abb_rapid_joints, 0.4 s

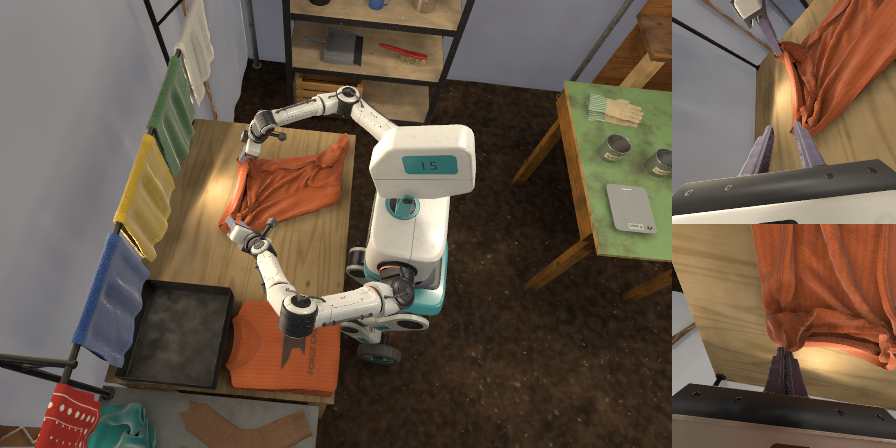R joints 88 40 -84 79 73 -75 33, 654 -252 891, 42 1 -91, -11 99 -4, 3. L joints 122 31 -137 107 -146 11 31, 592 38 931, 59 -57 -57, -74 -10 -66, 37. Torso joints 282. Base. Camera 203 672 2304, 3 -46 -89, -98 -18 6
T_ROB_R: MoveAbsJ [88.5,40.1,-84.1,78.9,72.7,-75.1,32.9], vmax, fine, tool0;
T_ROB_R: g_MoveTo 2.8;
T_ROB_L: MoveAbsJ [122.2,31.1,-137.3,107.0,-145.8,11.3,31.1], vmax, fine, tool0;
T_ROB_L: g_MoveTo 37.1;
Set_torso [282.2];
Set_base [0.0,0.0,0.0];

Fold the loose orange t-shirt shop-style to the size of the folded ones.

T_ROB_R: MoveAbsJ [88.4,40.0,-84.1,78.9,72.6,-75.1,33.1], vmax, fine, tool0;
T_ROB_R: g_MoveTo 2.6;
T_ROB_L: MoveAbsJ [130.8,15.5,-146.8,102.0,-111.5,7.5,14.5], vmax, fine, tool0;
T_ROB_L: g_MoveTo 34.1;
Set_base [-0.3,0.0,0.0];
